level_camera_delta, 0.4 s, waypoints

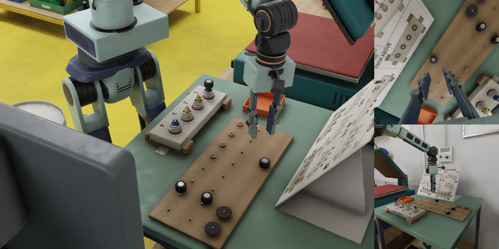R 171 658 849, -1 100 0, -95 -1 -32, 36. Base. Camera 771, -1 61 79, 100 1 0

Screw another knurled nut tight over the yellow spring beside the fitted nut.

R513541474500426499500 B501500500
